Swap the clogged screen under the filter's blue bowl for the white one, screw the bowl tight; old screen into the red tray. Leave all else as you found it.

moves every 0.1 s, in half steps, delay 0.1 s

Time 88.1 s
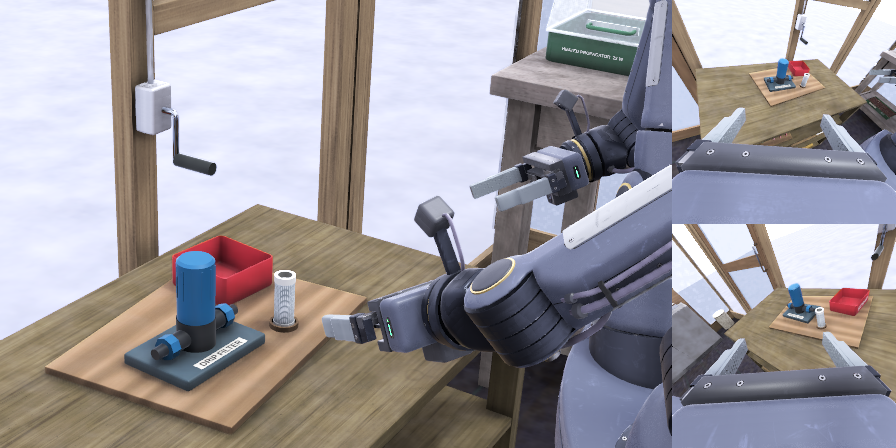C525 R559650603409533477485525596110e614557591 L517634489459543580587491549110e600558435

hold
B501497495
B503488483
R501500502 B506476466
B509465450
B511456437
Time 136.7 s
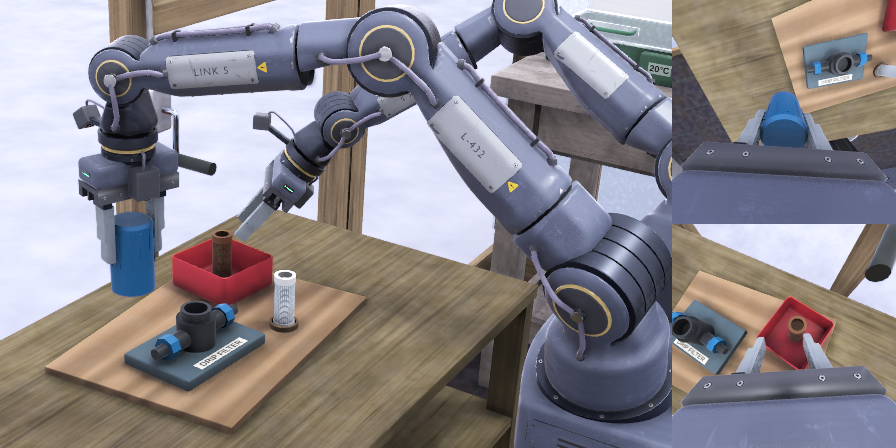C525 R475684640438579498497500600054e577594650 L444654557500600500578500563053e521582541

R575506418499488496500e513444458
R573506421499488496500e509446451
R571506425499488496500
R559506437499490496500
R546504453501492497500
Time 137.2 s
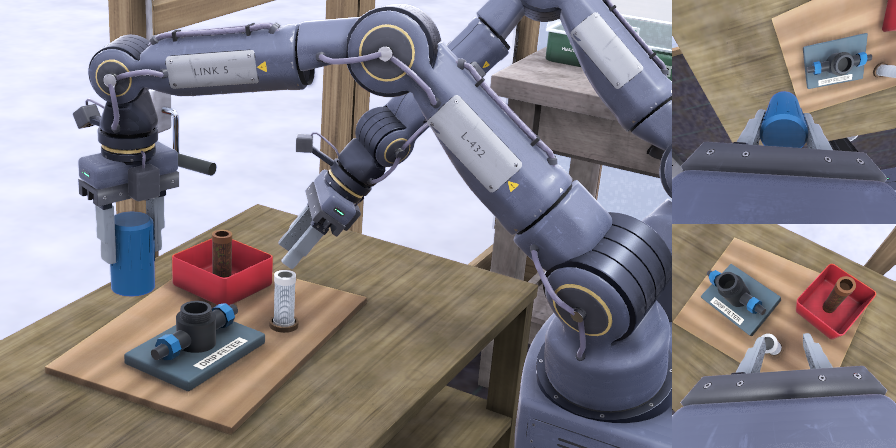C525 R493685622442581492487500599054e580580638 L445654557500600500578500563053e521582541

R524502475
R511500491
hold
hold
hold
hold
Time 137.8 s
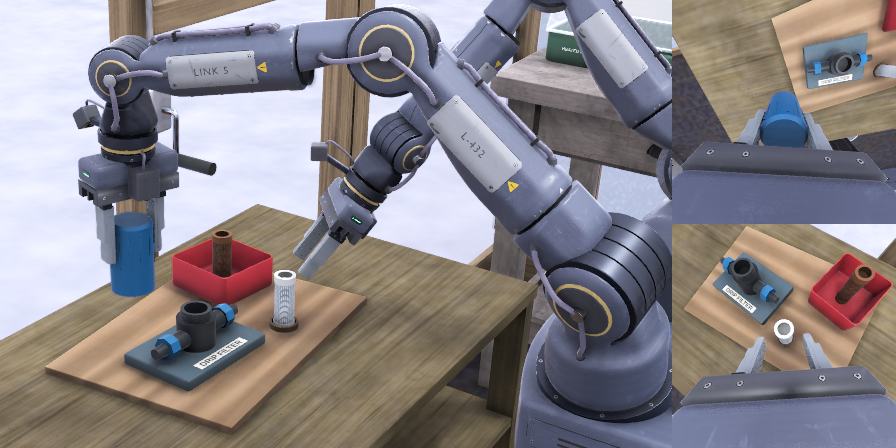C525 R496686618442581491485500599054e580578634 L444654557500600500578500563053e521582541

hold
R502500499
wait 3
R489516498
R476534496
R467548493
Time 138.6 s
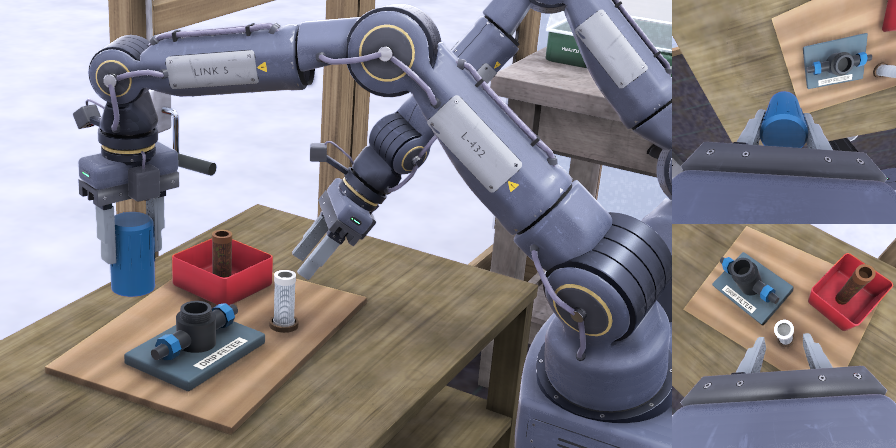C525 R494688618442581491485500599054e577581633 L445654557500600501578500563053e521582541

R465550494
R470544494
R476534496
R489516498
hold
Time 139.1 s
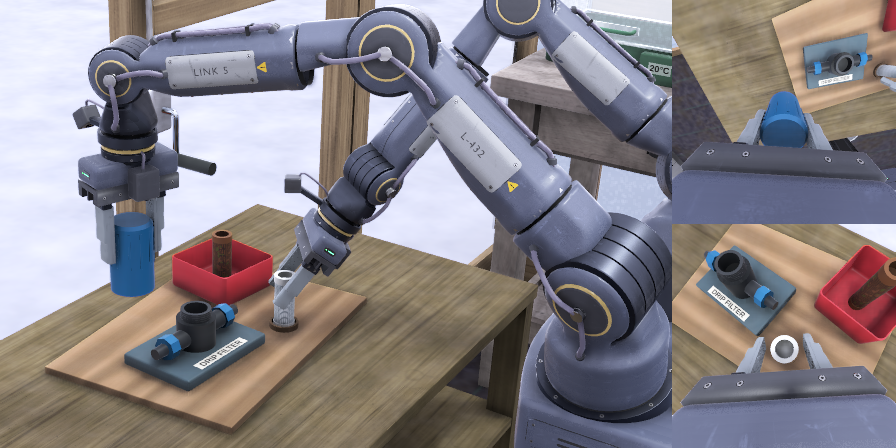C525 R486699617442581491485500599054e568590631 L444654557500600501578500563053e521582541

R503498501
R503498501500500500475
hold
hold
hold
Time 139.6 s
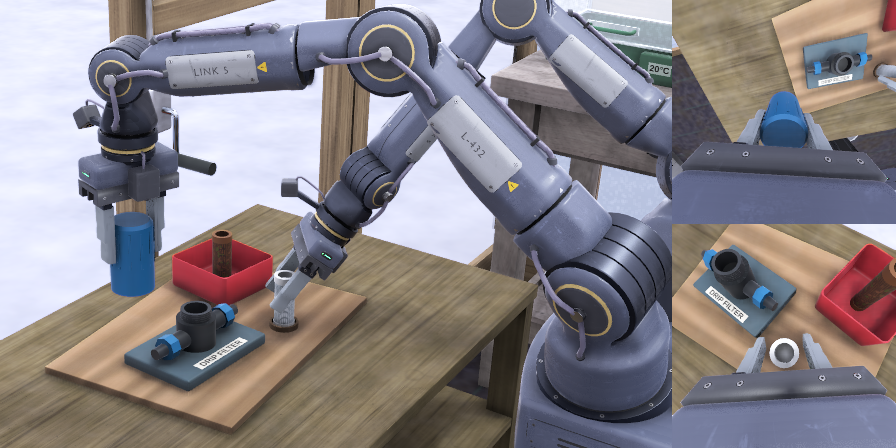C525 R486699617442581491485500599039e568590631 L444654557500600501578500563053e521582541

hold
hold
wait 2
R502484499
R502466499
R498446497
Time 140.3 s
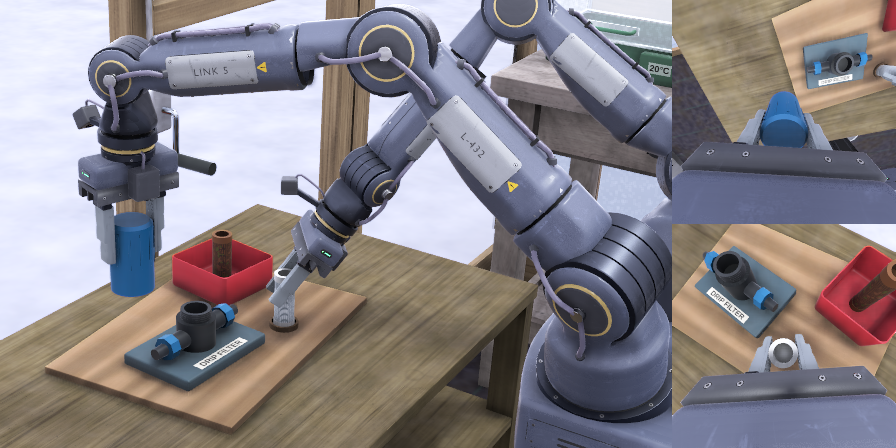C525 R486695617442581492485500599031e570589633 L444654557500600501578500563053e521582541

R492434491
R480424484
R474428479
R464440471500498500500e501504504
R455454465500494500500e485516495
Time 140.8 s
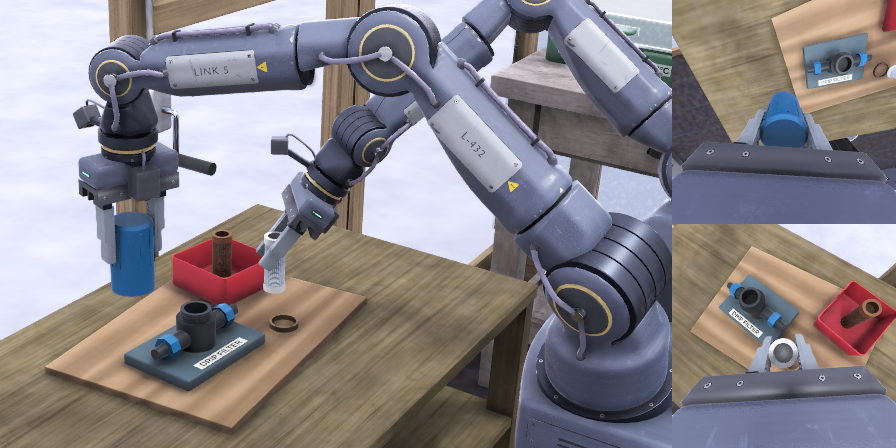C525 R479678611443581491484500599031e575586638 L445654557500600500578500563053e521582541

R442470455500490500500
R432482447500488500500
R426492441498488501500
R428498442498486501500
R441504450501488502500
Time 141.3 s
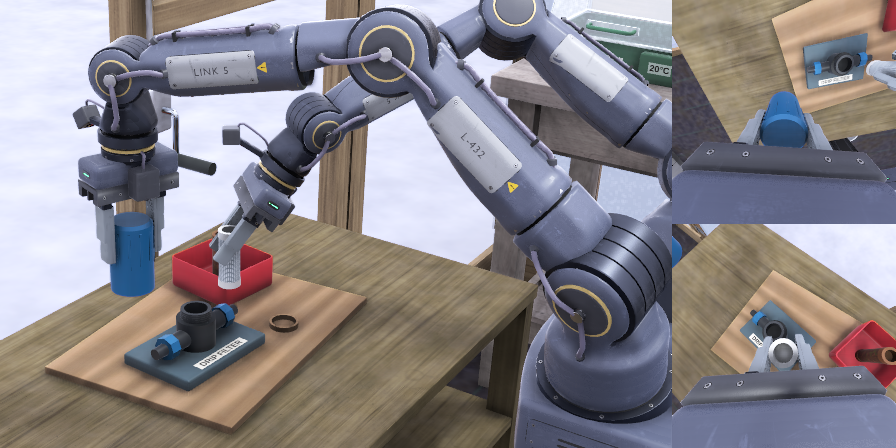C525 R463675599444582485475501597031e564598633 L444654557500600501578500563053e521582541

R454508463501492502500
R473516477501496502500
R486520490
R496514498498498501500
R500504500
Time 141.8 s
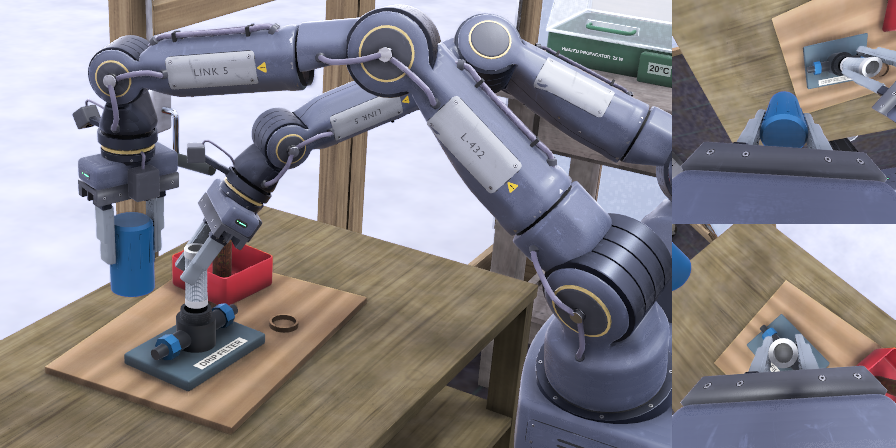C525 R455680593445581482470500595031e558607629 L444654557500600501578500563053e521582541

hold
hold
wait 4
R506496501
hold
hold
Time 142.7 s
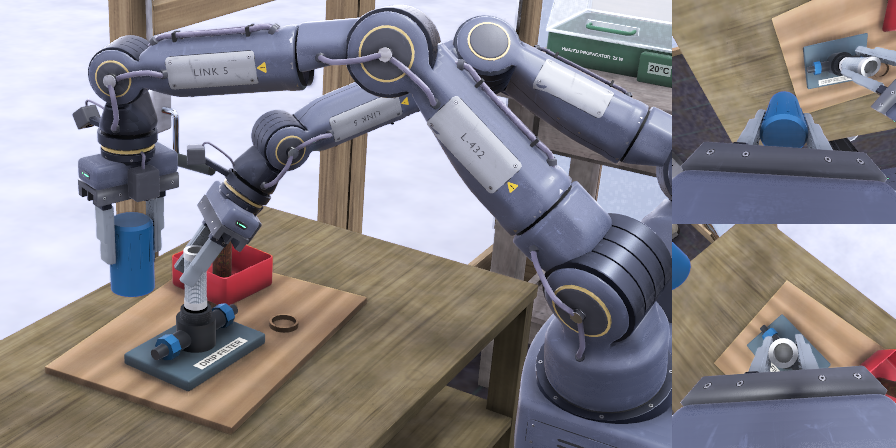C525 R456680593445581482470501595031e559607629 L444654557500600501578500563053e521582541

hold
R501502502
R501506502
R503510501
R503512501
R503514501
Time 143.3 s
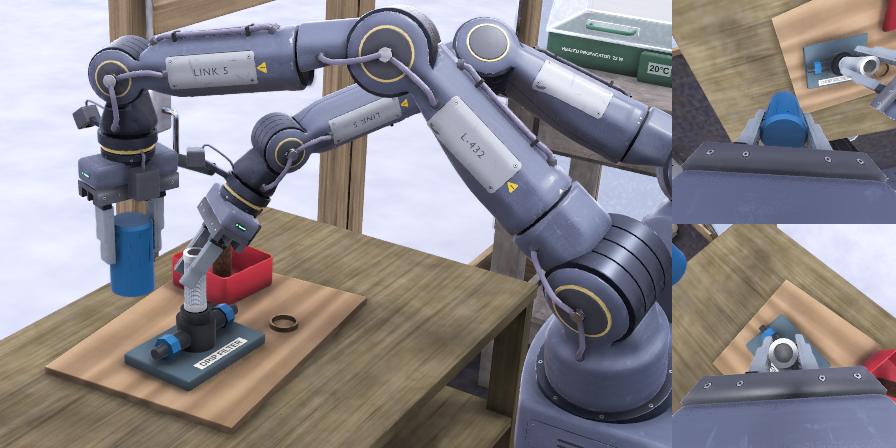C525 R456681593445581482470501595031e558608629 L444654557500600501578500563053e521582541

R503516501
R504512502
hold
hold
hold
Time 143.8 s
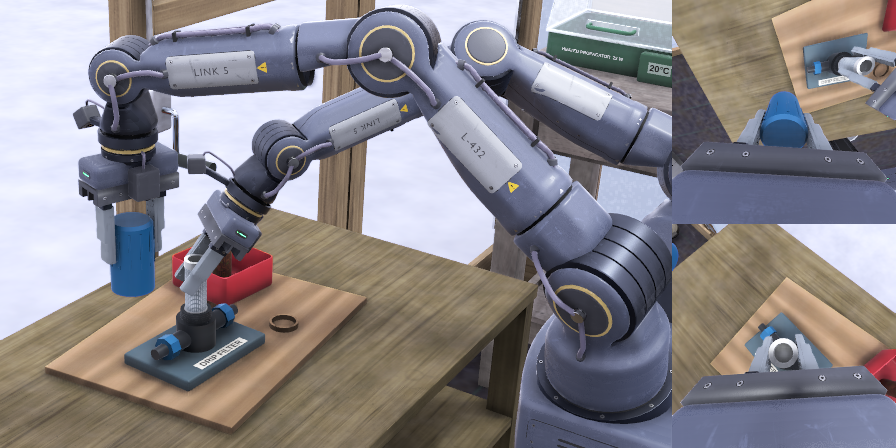C525 R456683593444581482470501595031e558609629 L444654557500600501578500563053e521582541

R503510501
R503518501
R503522501
R503522501
R503522501502500499500
R504522502
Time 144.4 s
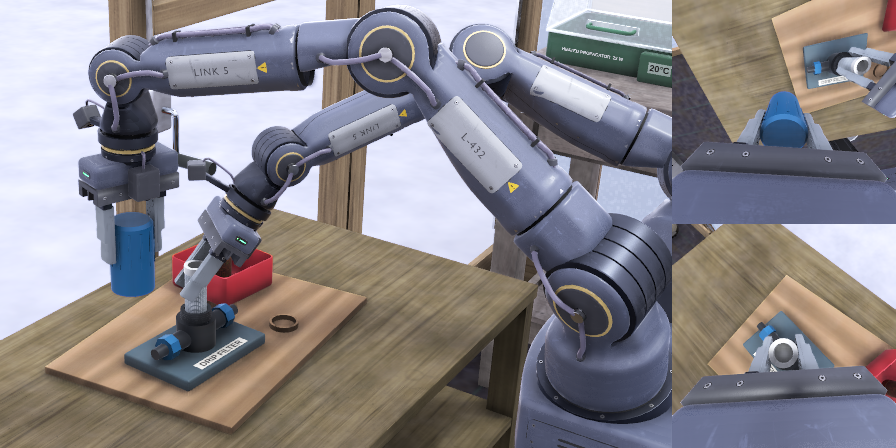C525 R456686593444581482470500596031e557610629 L445654557500600501578500563053e521582541

hold
R504522502502500499497
hold
hold
hold
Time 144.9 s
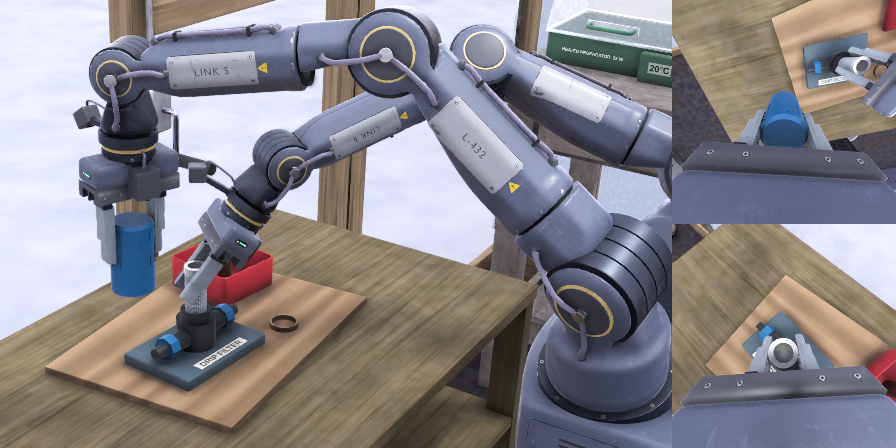C525 R456686593444581483471500596031e557610629 L445654557500600501578500563053e520583541

hold
hold
hold
R504512502
R504506502500500500523
R504504502
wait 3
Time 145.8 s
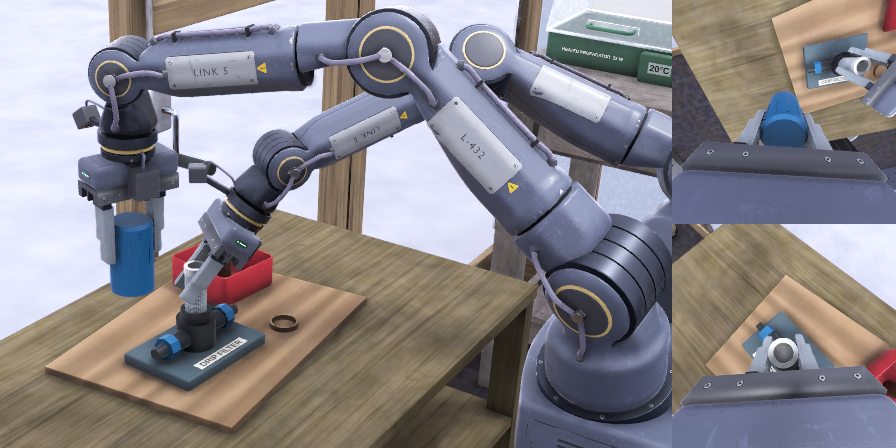C525 R456687594444581483471500596043e557610629 L444654557500600501578500563053e521582541

R502498499
hold
hold
hold
R515482505 L503498501
R529462507e518460510
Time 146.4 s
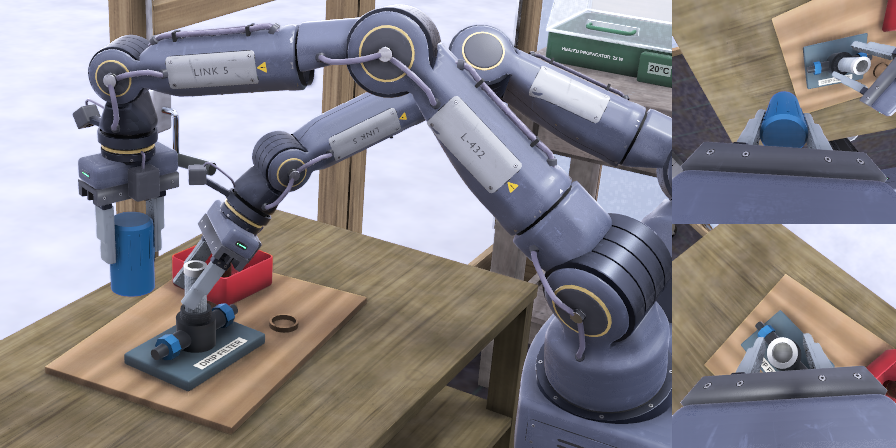C525 R456687593444581483471500596054e558609630 L444654557500600501578500563053e521582541

R542442513
R551432517
R560436526499500503500
R566442536498500504500 L505498504
R573450546498500504500 L510498520
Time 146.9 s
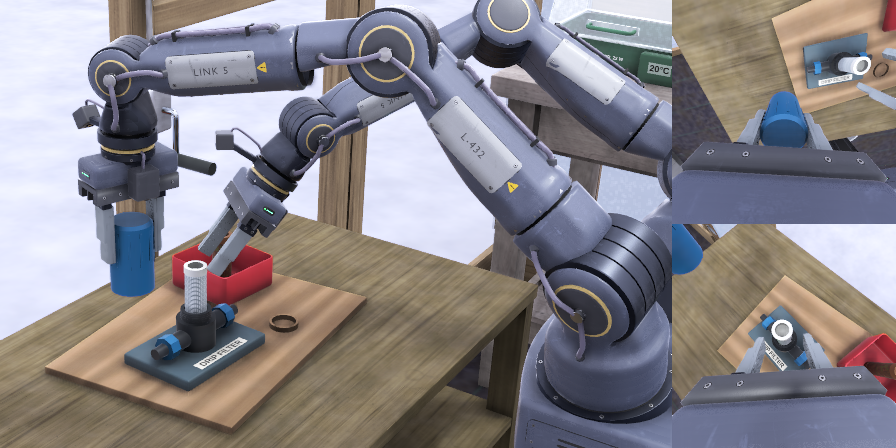C525 R467672598442580483471499596054e570592637 L444654557500600501578500563053e521582541

R575450549497500507500 L519498540
R578454550498500508500 L529498562
R575458549498500508500 L536498577
R575458549497500507500 L542498590
R568460546497500507500 L542498594
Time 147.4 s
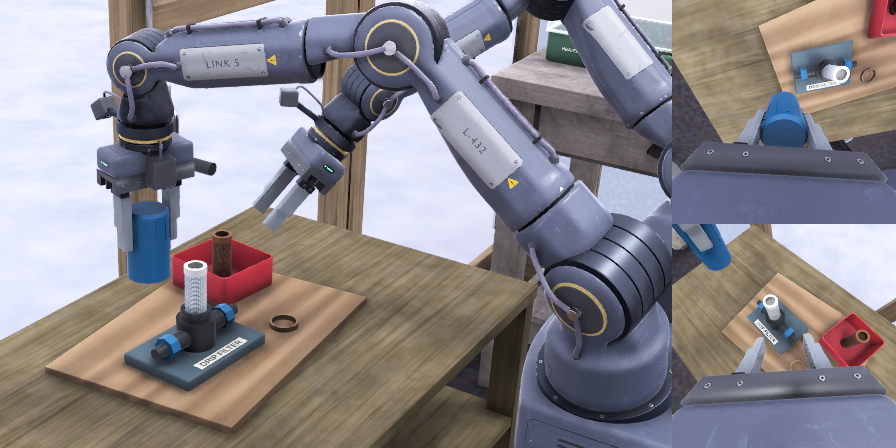C525 R486661611437576481471499596054e590579648 L450654571500600500578500563053e525582548

R555468536e562480526 L541498588
R541476526499500503500e547486517 L535498580500500500500
R522486512e524494511 L529504562
Re506500506 L521510546
L515524531
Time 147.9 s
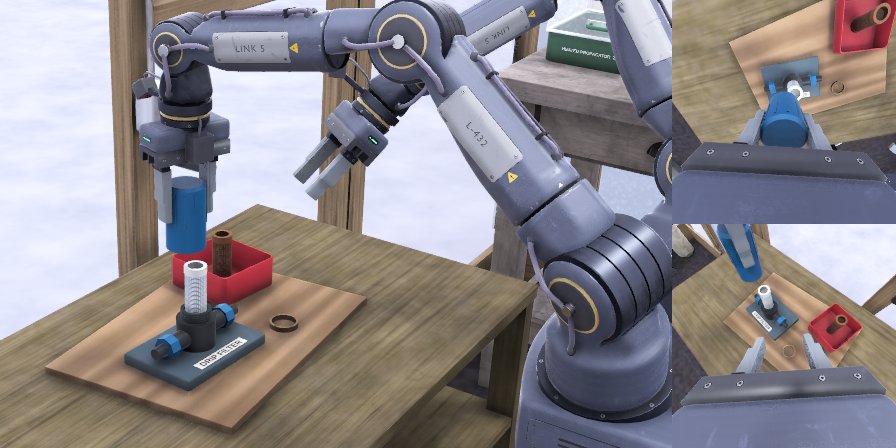C525 R497654618435573481471500596054e601575652 L459655591500600500578500563053e528584557

L508538516
L506558506
L504574499
L502576499
L501570497
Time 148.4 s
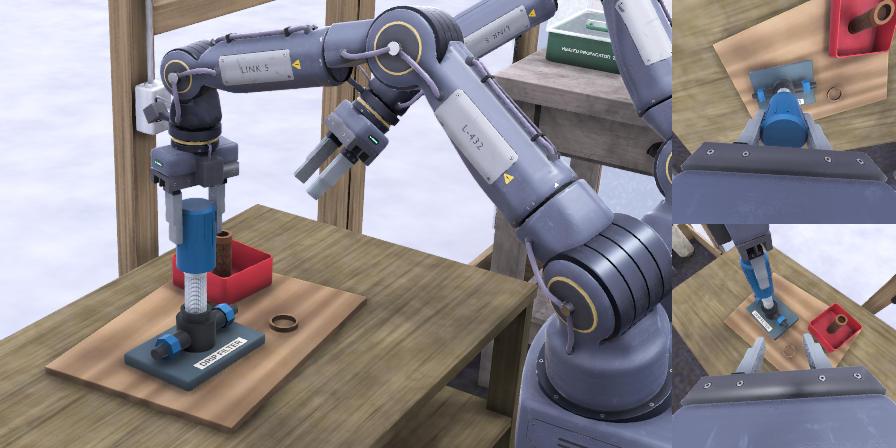C525 R496654618435574481471500596054e601575652 L460669595500600500578500563053e527588560

L501556497
L502538499
L502518499
hold
L502498499
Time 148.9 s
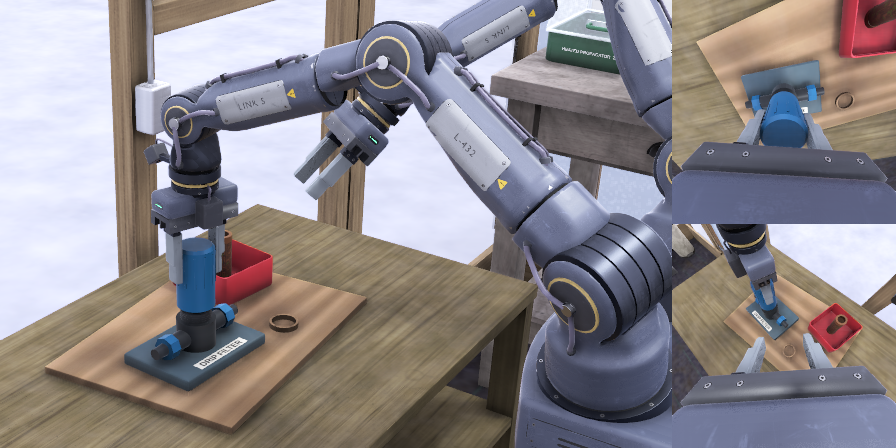C525 R496654618435574481471500596054e601575652 L460680595500600500578500563053e525591562

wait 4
R501500497 L501498497
hold
hold
hold
L502500499
L502504499
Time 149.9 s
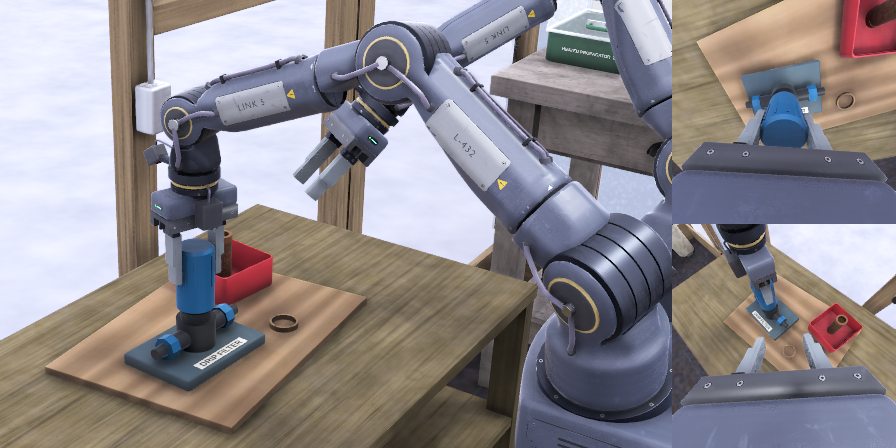C525 R496655618435574481471500596054e601575652 L460680595500600500578500563053e525591562

L502508499
L503510498
L502510499
L502510499
L502506499
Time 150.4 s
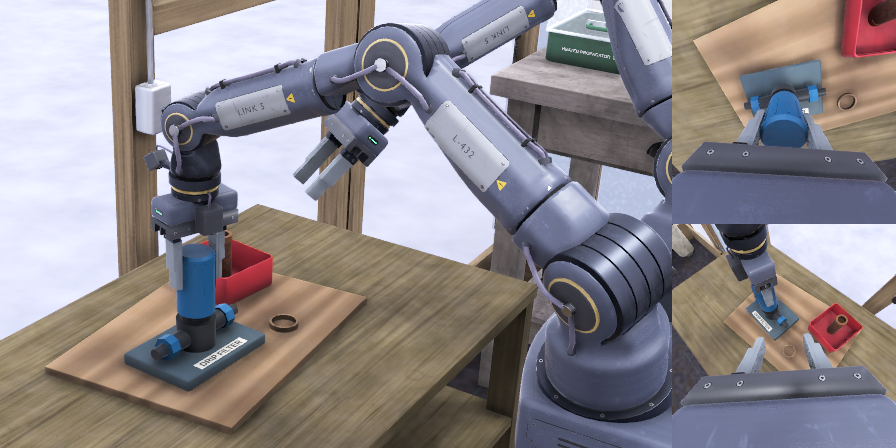C525 R496655618435574481471500596054e601575652 L460682595500600500578500563053e525592562

hold
hold
L501506497500546500500
L501506497500592500500
L501506497500618500500
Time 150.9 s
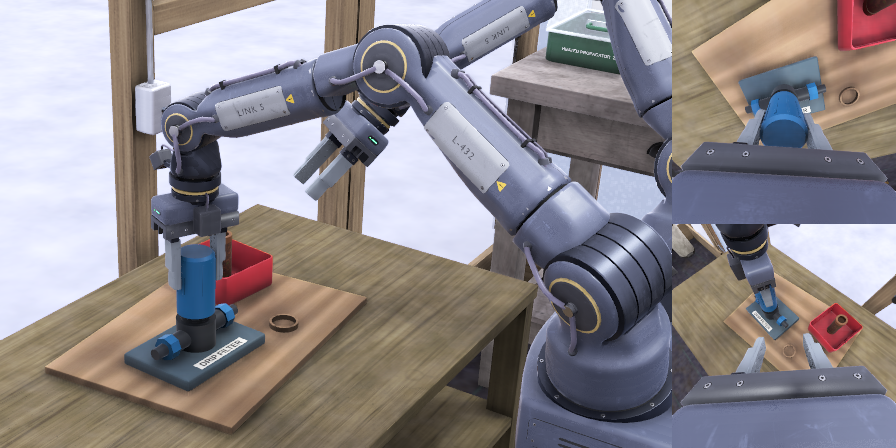C525 R496655618435573481471500596054e601575652 L460682595500600500593500538053e524592561

L501506497500620500500
L501506497500618500500
L501506497500622500500
L501506497500620500500
L499504498500620500500
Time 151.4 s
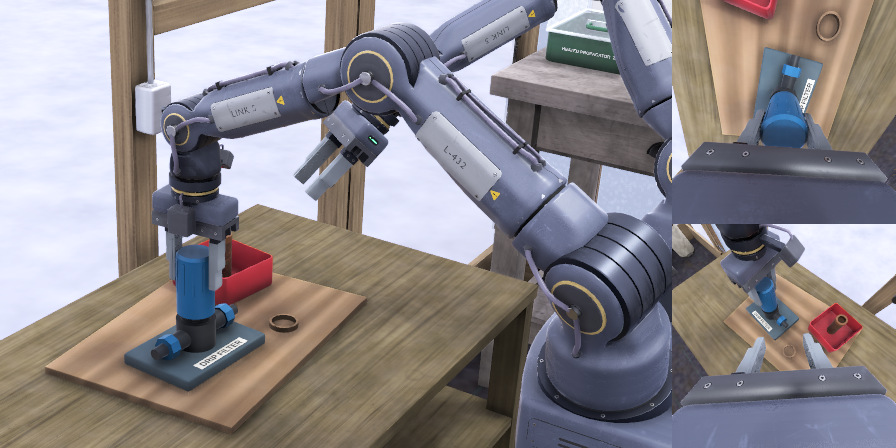C525 R496655618435574481471500596054e601575652 L460682595500600500579500439053e520592555

L499504498500620500500
L500504500500620500500
L500504500500620500500
L500504500500618500500
L500504500500620500500
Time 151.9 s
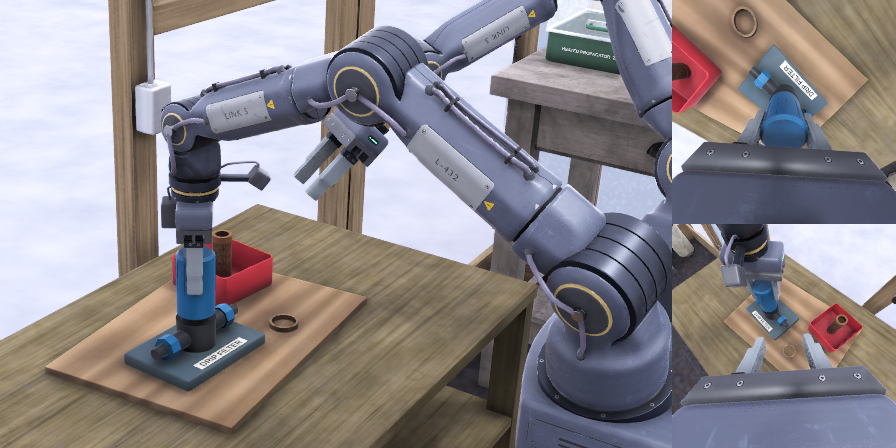C525 R496655618435574481471500596054e601575652 L460682595500600500487500401053e516593549

L500504500500622500500
L500502500500622500500
L500502500500618500500
L502502499500618500500
L502502499500618500500
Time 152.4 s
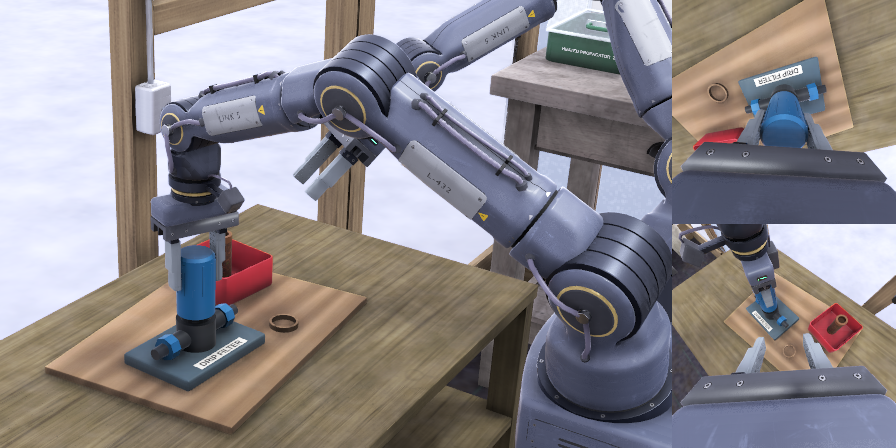C525 R496655618435574481471500596054e601576652 L460682595500600500407500463053e513595544

L502502499500618500500
L502502499500618500500
L502502499500620500500
L502500499500612500500
L502500499500574500500
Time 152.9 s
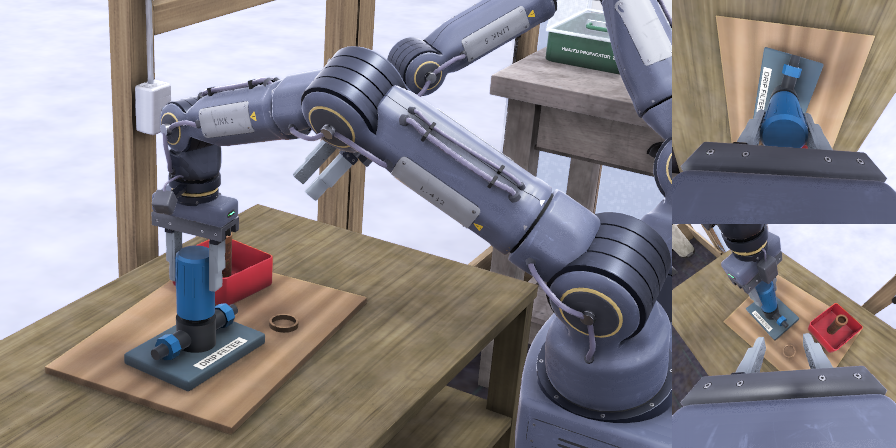C525 R496655618435574481471500596054e601575652 L460683595500600500419500559053e510597540

hold
hold
hold
L502500499500548500500
L502500499500594500500
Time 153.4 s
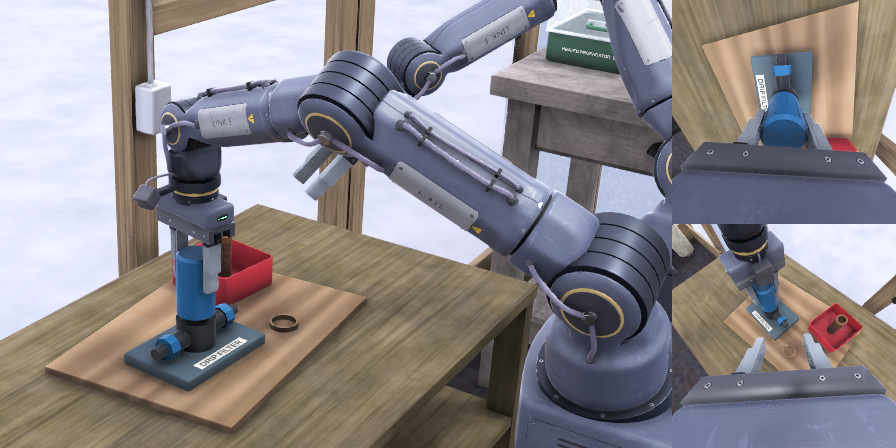C525 R496655618435574481471500596054e601575652 L460683595500600500436500577053e509598539

L502500499500616500500
L502500499500616500500
L502500499500618500500
L502500499500612500500
L502500499500572500500
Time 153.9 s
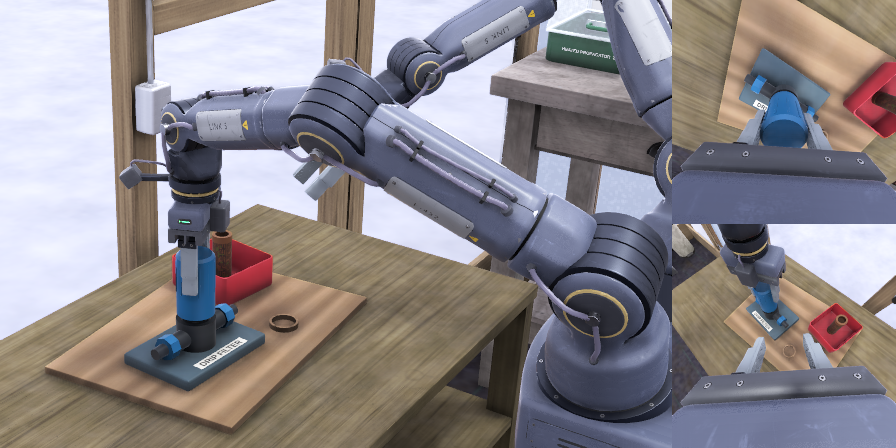C525 R496655618435574481471500596054e601575652 L460683595500600500540500592053e506601536

hold
hold
hold
L502500499500500500510
hold
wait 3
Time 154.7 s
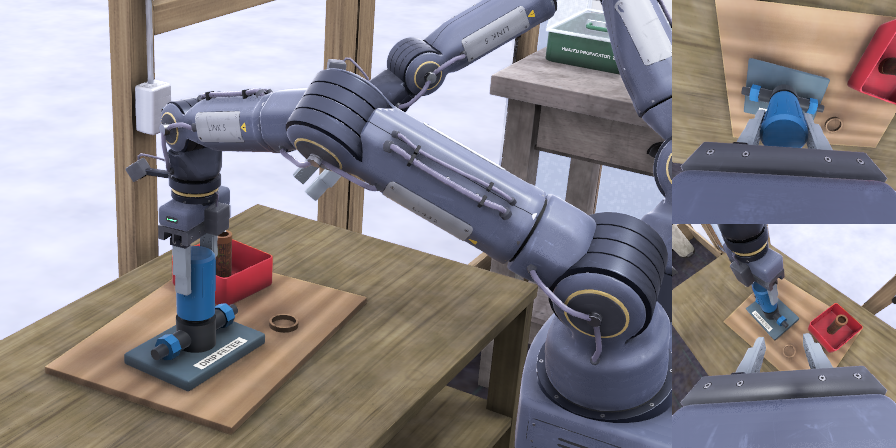C525 R496655618435574481471500596054e601575652 L460683595500600500544500590063e506601535

hold
L502498499500474500500
L503498501500430500500e502500506
L503498501500398500500
L502498499500386500500
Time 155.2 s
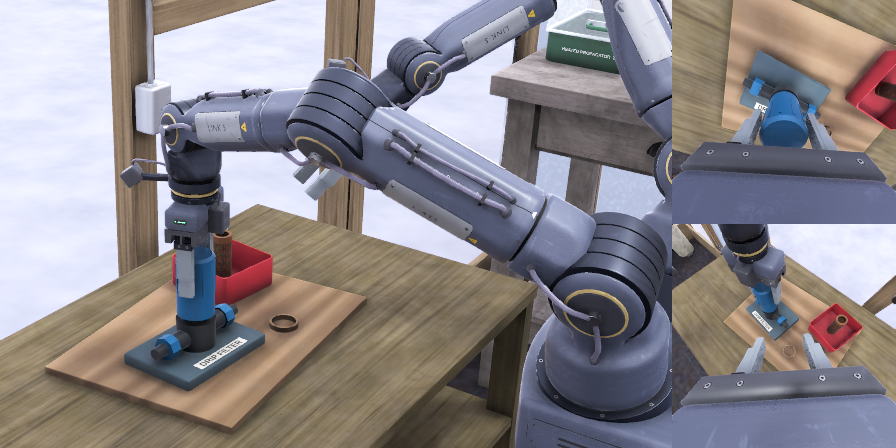C525 R496655618435574481471500596054e601575652 L460683595501600500495500600063e507601536

L502498499499382503500
L503498501498382501500
L503498501500382500500
L500498500500382500500
L501498497500384500500
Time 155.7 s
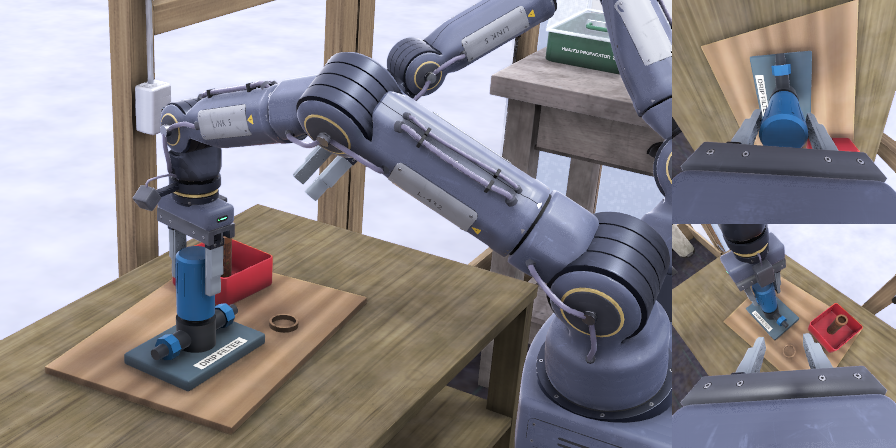C525 R496655618435574481471500596054e601575652 L460683595500600500411500545063e510597540

L502496499500384500500
L502496499500384500500
L503498501500380500500
L502498499498382501500
L502498499498382501500
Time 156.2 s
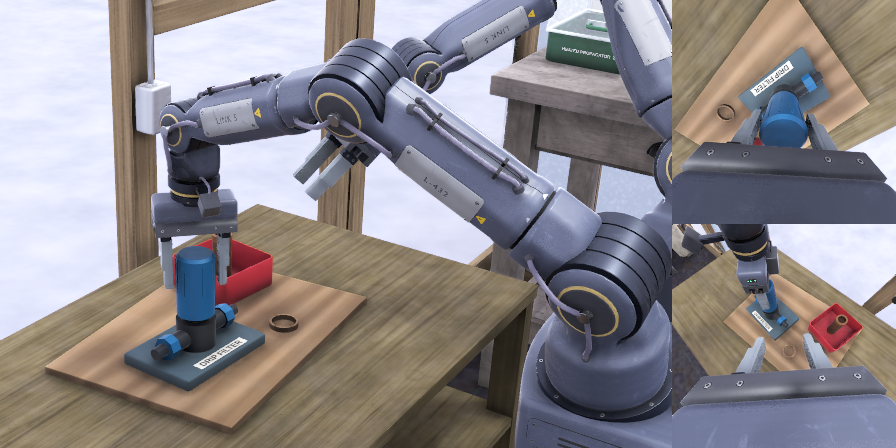C525 R496655618435574481471500596054e601575652 L460683595500600500410500456063e513595545

L501498497500382500500
L502498499500382500500
L502498499500384500500
L502498499501384502500
L501498497501384502500
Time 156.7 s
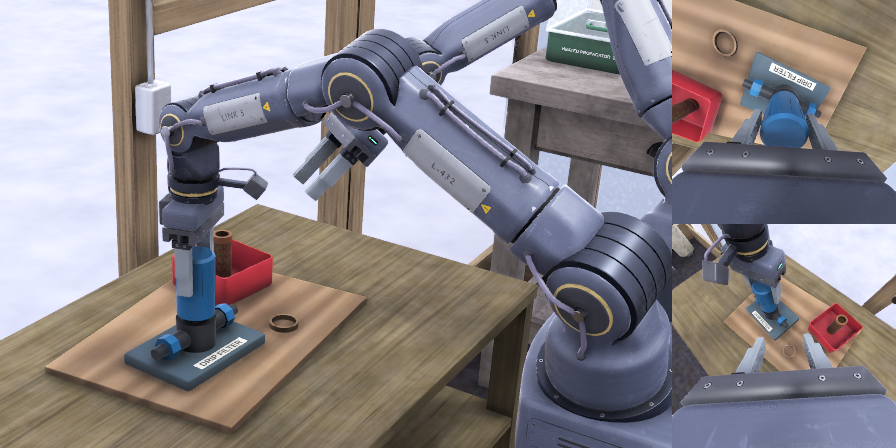C525 R496655618435574481471500596054e601575652 L460683595500600500493500400063e516593550

L502498499500382500500
L503498498500380500500
L503498498500384500500
L503498498500384500500
L502500499500384500500
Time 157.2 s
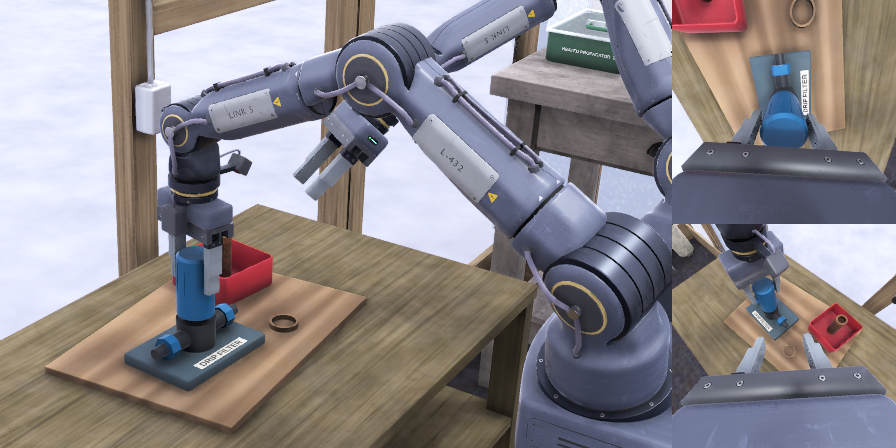C525 R496655618435574481471500596054e601575652 L460683595500600500588500452063e520592555

L502500499500382500500
L503498501500384500500
L503498498500384500500e509506518
L503498498498382501500
L503498498498406501486
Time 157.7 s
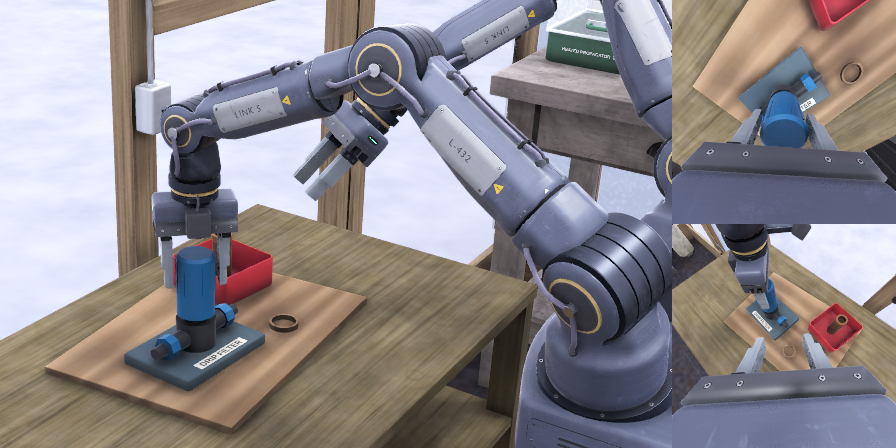C525 R496655618435574481471500596054e601575652 L460683594500600500590500543063e524592561

L503498501500448500500
L502498499500480500500
hold
hold
hold
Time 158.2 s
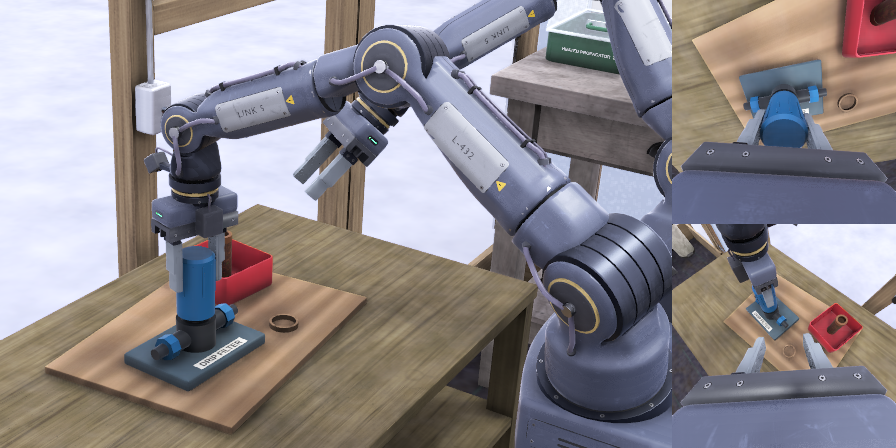C525 R496655618435574481471500596054e601575652 L460683595500600500577500563053e525593562

hold
L502498499500500500494
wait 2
L502498499500546500500
L502498499500592500500
L501498497500616500500
L501498497500618500500
L501498497502618499500
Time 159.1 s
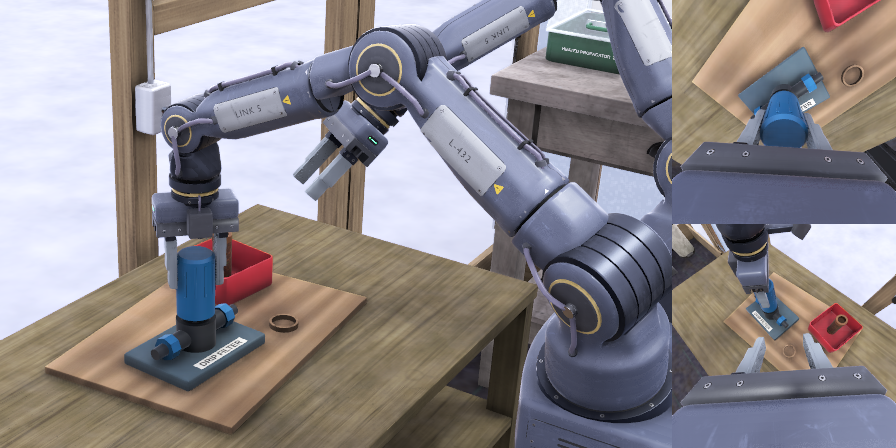C525 R496655618435574481471500596054e601575652 L460683595500600500600500507053e522592558

L502498499502618499500
L502498499500618500500
L502498499502616499500
L502498499501618497500
L502498499499616498500
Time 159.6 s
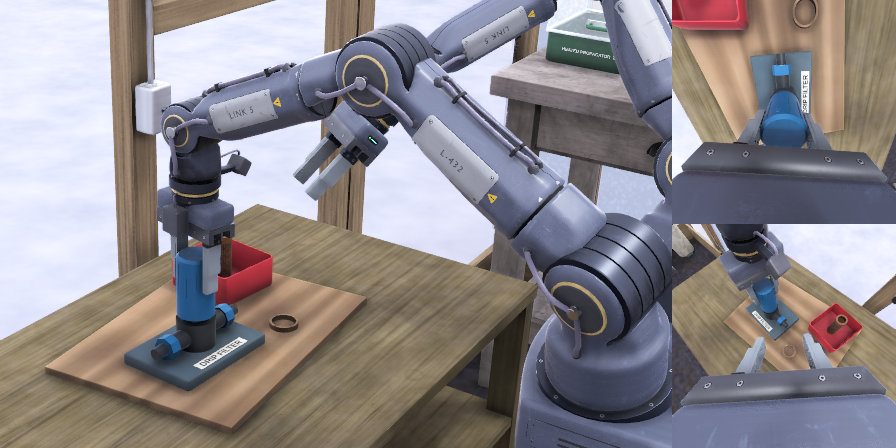C525 R496655618435574481471500596054e601575652 L460683595500600500556500417053e518592552

L502498499499614498500
L502498499499616498500
L502498499499618498500
L502498499499618498500
L502498499499620498500
